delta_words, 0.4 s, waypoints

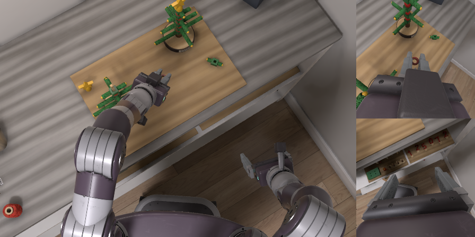R 247 1193 168, -17 80 57, 96 0 29, 94. L -39 1182 402, 35 69 64, 88 0 -48, 20. Base. Camera 2163, 1 97 22, 100 -1 0

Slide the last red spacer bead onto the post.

R right 0 tipaway 0 L left 115 up 103 near 40 cw 1 close 19 B500500500
